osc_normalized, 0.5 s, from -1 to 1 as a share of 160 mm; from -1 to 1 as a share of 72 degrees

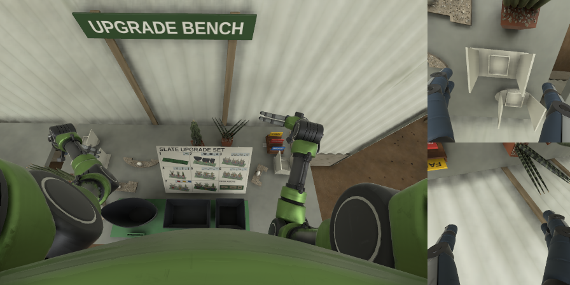R 565 -271 293, 68 45 -59, -24 88 40, 126, tips 0 -81 142, 12 80 143, -12 80 143. L 437 683 119, 0 0 -100, 1 100 0, 126, tips 0 84 140, 12 -83 142, -12 -83 141. Base. Camera 95 3 997, 43 1 -90, 2 -100 0

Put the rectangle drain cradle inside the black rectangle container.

[0.000, 0.000, 0.000, 0.000, 0.000, 0.000, -0.99, 0.000, 0.000, 0.000, 0.000, 0.000, 0.000, 0.000, 0.000, 0.000, -0.003, -0.002, -0.174, 0.000, 0.000, 0.000, -1.00, 0.000, 0.000, 0.000, 0.000, 0.000, 0.000, 0.000, 0.000, 0.000, 0.000, 0.000, 0.000]
